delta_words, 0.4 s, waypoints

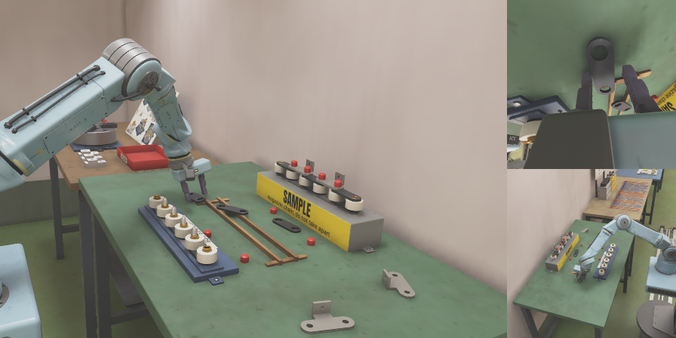R -157 437 1217, 24 97 3, 81 -21 55, 41. Base. Camera 454, 1 28 96, 100 -5 0

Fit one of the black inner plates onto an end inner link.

R down 1 tipaway 0 close 40 B500500500
